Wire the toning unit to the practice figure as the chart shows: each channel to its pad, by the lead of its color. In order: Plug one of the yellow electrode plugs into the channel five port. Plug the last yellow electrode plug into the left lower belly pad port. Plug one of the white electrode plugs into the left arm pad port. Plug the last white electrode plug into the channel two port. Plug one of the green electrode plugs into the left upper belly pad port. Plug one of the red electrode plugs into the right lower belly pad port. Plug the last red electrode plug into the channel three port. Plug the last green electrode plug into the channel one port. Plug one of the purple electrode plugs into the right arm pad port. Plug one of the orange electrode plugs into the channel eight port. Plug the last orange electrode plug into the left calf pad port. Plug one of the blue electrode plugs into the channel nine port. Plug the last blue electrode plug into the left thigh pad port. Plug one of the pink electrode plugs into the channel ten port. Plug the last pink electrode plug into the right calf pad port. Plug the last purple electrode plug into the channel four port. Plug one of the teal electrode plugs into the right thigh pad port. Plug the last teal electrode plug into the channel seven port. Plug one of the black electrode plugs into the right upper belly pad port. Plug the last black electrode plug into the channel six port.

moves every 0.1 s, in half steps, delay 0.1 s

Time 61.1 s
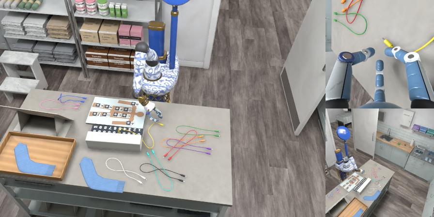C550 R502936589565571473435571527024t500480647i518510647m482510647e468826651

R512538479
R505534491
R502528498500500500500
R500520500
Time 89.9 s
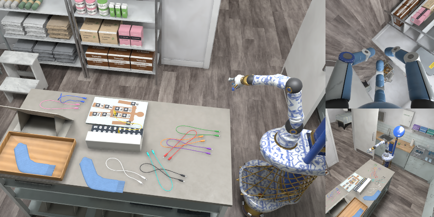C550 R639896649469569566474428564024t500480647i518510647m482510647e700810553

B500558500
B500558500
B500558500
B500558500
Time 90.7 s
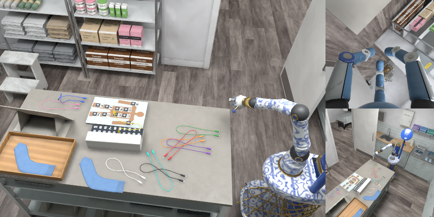C550 R634896597469569566474428564024t500480647i518510647m482510647e695810502

B500554500
B500552500
B500551500
B500550500
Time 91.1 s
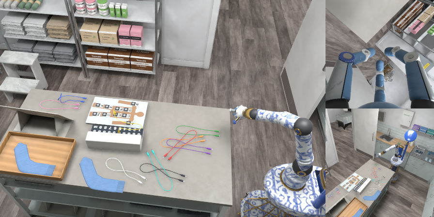C550 R632896574469569566474428564024t500480647i518510647m482510647e693810478

B500547500
B500545500
B500543500
B500540500
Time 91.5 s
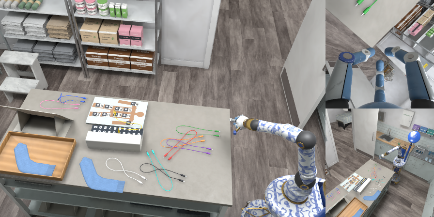C550 R630896554469569566474428564024t500480647i518510647m482510647e691810458

B500537500
B500534500
B500530500
B500527500
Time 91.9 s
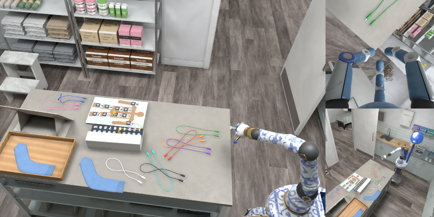C550 R628896538469569566474428564024t500480647i518510647m482510647e689810443

B500524500
B500521500
B500517500
B500513500
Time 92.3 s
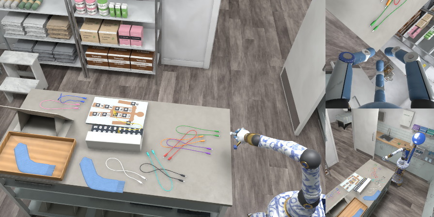C550 R627896529469569566474428564024t500480647i518510647m482510647e688810433

B500510500
B500506500
hold
hold
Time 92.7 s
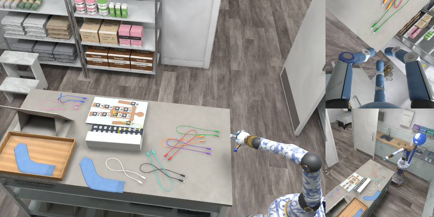C550 R627896526469569566474428564024t500480647i518510647m482510647e688810430

hold
hold
hold
hold
B500501499
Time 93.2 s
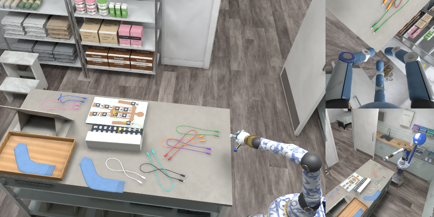C550 R627896526469569566474428564024t500480647i518510647m482510647e688810430

B500504495
B500508488
B500512482
B500517477
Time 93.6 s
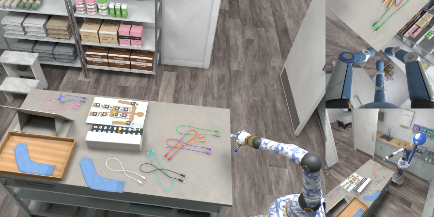C550 R629896526471569566476428564024t500480647i518510647m482510647e688810428

B500521471
B500525465
B500529459
B501533454
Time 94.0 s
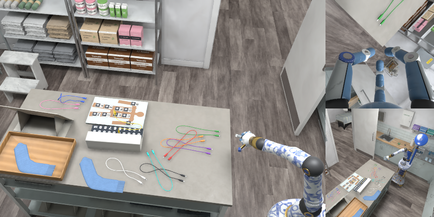C550 R640896525478569569482428567024t500480647i518510647m482510647e688810422

B501536450
B501539445
B501542440
B502545436
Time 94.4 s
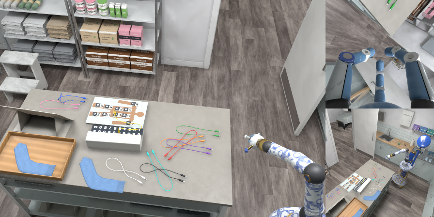C550 R656896522489569572493428569024t500480647i518510647m482510647e687810411

B502548434
B502550431
B502552427
B503553425
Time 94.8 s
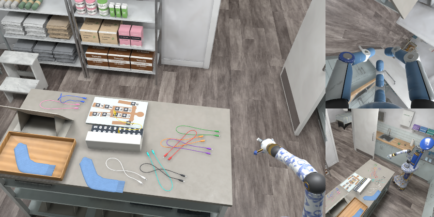C550 R676896513504569572508428569024t500480647i518510647m482510647e683810398

B503554423
B503556422
B502556421
B503556420
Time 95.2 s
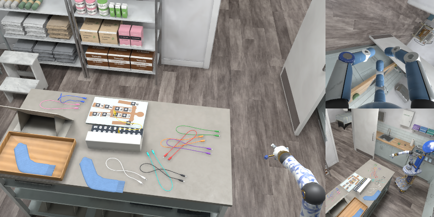C550 R696896499522569569524428565024t500480647i518510647m482510647e675810385

B503556421
B503556422
B502556422
B502555423
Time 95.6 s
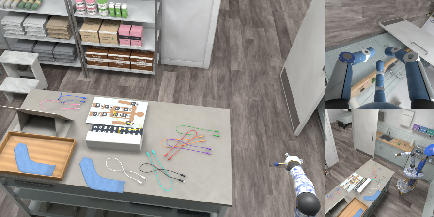C550 R713896479538569562539428557024t500480647i518510647m482510647e665810374

B503553426
B503551428
B502549431
B501547434
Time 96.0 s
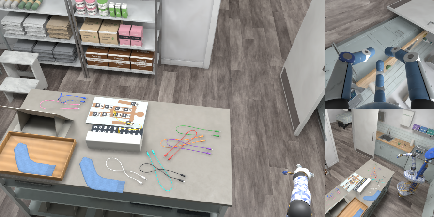C550 R723896458551569551551428547024t500480647i518510647m482510647e653810367

B501544438
B502541442
B502539445
B501536450
